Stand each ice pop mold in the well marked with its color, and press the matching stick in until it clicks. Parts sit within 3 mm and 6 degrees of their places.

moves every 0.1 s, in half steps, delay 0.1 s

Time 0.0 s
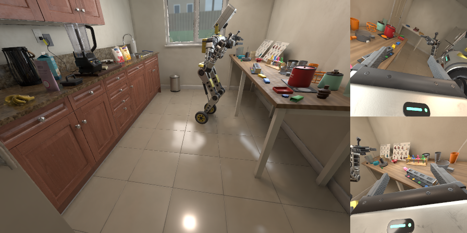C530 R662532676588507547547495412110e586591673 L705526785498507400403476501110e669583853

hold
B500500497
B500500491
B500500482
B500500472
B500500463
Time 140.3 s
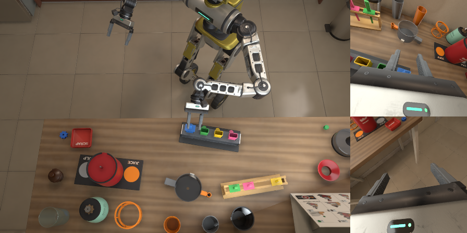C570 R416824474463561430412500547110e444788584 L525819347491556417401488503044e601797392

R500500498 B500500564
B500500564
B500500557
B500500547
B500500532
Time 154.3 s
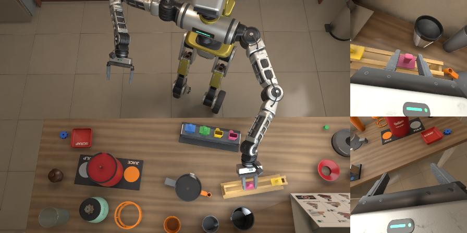C570 R422824415484562423402500520110e418788529 L586844280511564424401500486029e612802386

L502500500
hold
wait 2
L500490500
L500476500
L500454500
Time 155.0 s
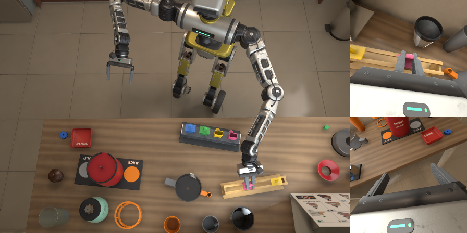C570 R422824415484562423402500520110e418788529 L586840280511564424401500485017e613801386

L498434500
L500414500
L498406506
L488426543504508506500
L477456585505518512500
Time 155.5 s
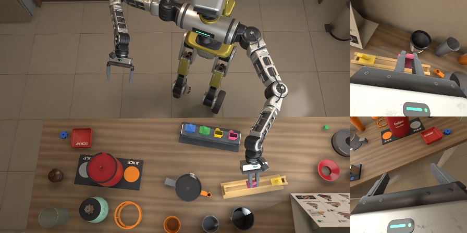C570 R421825415484562423402500520110e418788529 L584820284508565424401498488017e618793386

L474476611505522512500
L469488621505522510500e581490550
L469494623504520506500e571490552
L471496623502518502500e563488551
L471500623500518498500
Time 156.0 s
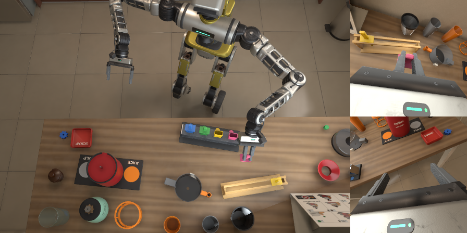C570 R422825415484562423402500520110e418788529 L576816319488566426401491509017e639791400

L472502619498516494500
L476508607496512492500
L481512589496508492500
L487512561496504492500
L490508536
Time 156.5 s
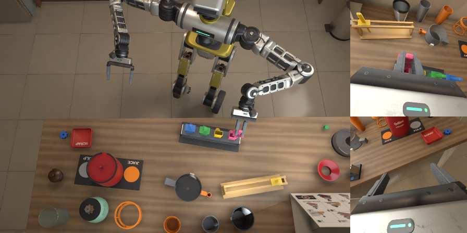C570 R422824415484562423402500520110e418788529 L571817343486564425401499517017e646790408

L495506516500502498500
L498502506
hold
hold
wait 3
L500514496500498500500
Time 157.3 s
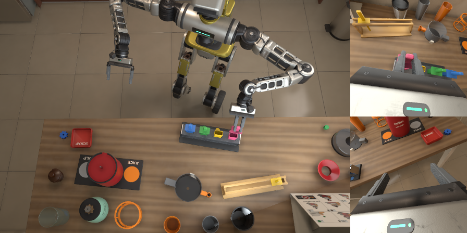C570 R422824415484562423402500520110e418788529 L570818344486565425402500518017e646790408

L500530494
L500552496
L500566500
L500566500
L500558500
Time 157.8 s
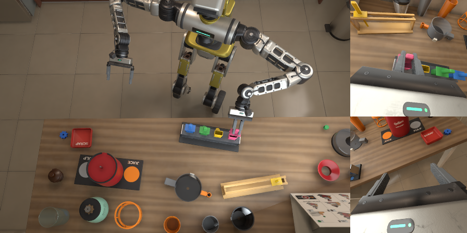C570 R422824415484562423402500520110e418788529 L570830343487565425401500517017e646793408

L498544502
L500532502
L500520500
L500514500502500498500
L502508500
